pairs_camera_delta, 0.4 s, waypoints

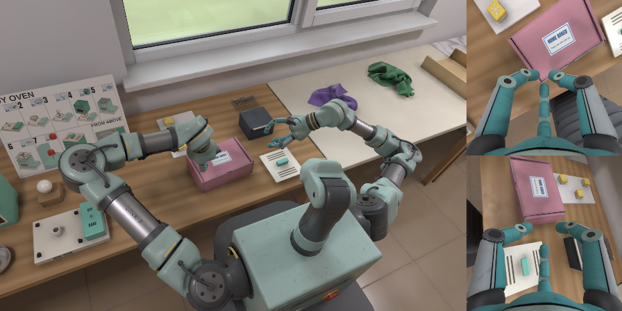R 140 -61 1116, -81 33 49, 11 -72 68, 45, tips 0 -30 147, 26 15 146, -26 15 147. L -94 13 1027, 2 31 95, 90 -42 11, 18, tips 0 17 147, 15 -9 147, -15 -8 147. Base. Camera 975, 6 -63 -77

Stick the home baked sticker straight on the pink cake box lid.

R: position x=+0 y=+0 z=+0 rotation rx=+0.0 ry=+0.1 rz=+0.0 grip=+1 thumb thumb_x=+0 thumb_y=+0 thumb_z=+1 index index_x=+1 index_y=+1 index_z=+1 middle middle_x=+0 middle_y=+0 middle_z=+0 | L: position x=-35 y=+23 z=-49 rotation rx=+9.0 ry=+2.3 rz=-0.9 grip=-1 thumb thumb_x=+0 thumb_y=+1 thumb_z=+0 index index_x=+0 index_y=+1 index_z=-1 middle middle_x=+0 middle_y=-1 middle_z=+0 | base forward=+0 left=+0 turn_left=+0.0
